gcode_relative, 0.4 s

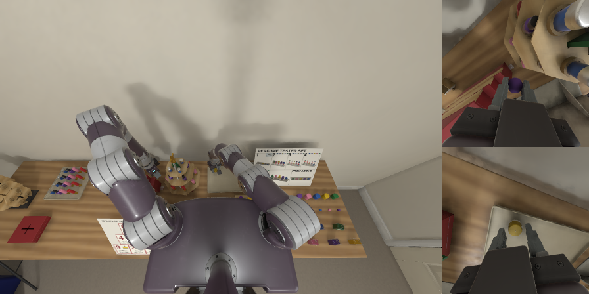R 466 40 40, 0 0 -100, 51 -86 0, 43. L 353 378 226, -1 -1 -100, -71 -71 1, 30. Base. Head 0 57. Camera 14 3 1035, 54 0 -84, 0 -100 0

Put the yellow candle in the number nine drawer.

T1 G91 G1 X-0.2 Y0.1 Z-3.8 A-0.1 B0.1 C0.0 S2.8
T2 G91 G1 X0.0 Y0.0 Z0.0 A0.0 B0.0 C0.0 S0.0
